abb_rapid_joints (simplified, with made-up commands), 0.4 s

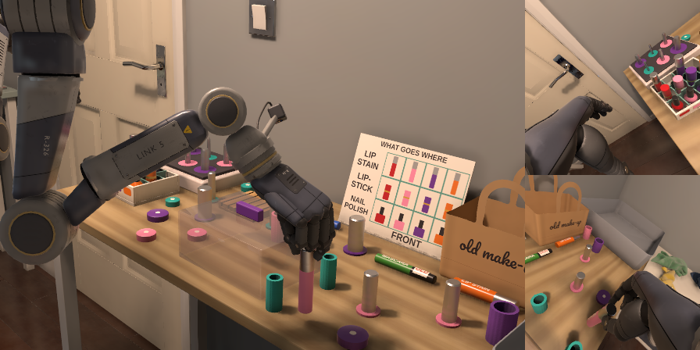R joints -43 -10 86 119 -4 -83 39, 312 -480 129, 17 5 -98, 24 -97 0, 9, tips 15 30 124, 15 65 125, 7 44 73, -10 40 64, -21 39 58. L joints 28 17 18 119 22 -107 -35, 382 378 192, 0 0 -100, -100 0 0, 96, tips 15 12 123, 21 -106 124, 4 -106 125, -13 -107 122, -28 -104 102. Torso joints 648. Base. Camera -341 -1016 539, 68 65 -33, 70 -72 2
T_ROB_R: MoveAbsJ [-43.2,-10.1,85.5,119.2,-4.3,-83.1,39.3], v10, fine, tool0;
T_ROB_R: g_MoveTo 8.9;
T_ROB_R: Set_thumb [15.1,30.5,124.1];
T_ROB_R: Set_index [15.1,64.8,125.1];
T_ROB_R: Set_middle [6.7,43.9,72.6];
T_ROB_R: Set_ring [-9.6,40.1,64.1];
T_ROB_R: Set_little [-21.3,39.2,58.5];
T_ROB_L: MoveAbsJ [28.2,16.6,18.1,118.9,21.9,-106.7,-35.2], v10, fine, tool0;
T_ROB_L: g_MoveTo 96.0;
T_ROB_L: Set_thumb [15.0,12.0,123.1];
T_ROB_L: Set_index [21.1,-105.7,124.2];
T_ROB_L: Set_middle [4.0,-106.2,125.3];
T_ROB_L: Set_ring [-12.6,-106.9,121.5];
T_ROB_L: Set_little [-28.1,-104.4,102.2];
Set_torso [647.9];
Set_base [0.0,0.0,0.0];

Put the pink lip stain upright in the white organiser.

T_ROB_R: MoveAbsJ [-39.1,-4.5,84.9,119.2,-6.9,-82.5,33.6], v60, fine, tool0;
T_ROB_R: g_MoveTo 0.0;
T_ROB_R: Set_thumb [15.1,38.4,122.1];
T_ROB_R: Set_index [16.1,56.8,123.1];
T_ROB_R: Set_middle [6.7,43.9,69.6];
T_ROB_R: Set_ring [-9.6,40.6,61.6];
T_ROB_R: Set_little [-20.8,39.2,55.9];
T_ROB_L: MoveAbsJ [28.2,16.7,18.1,118.9,21.8,-106.8,-35.2], v10, fine, tool0;
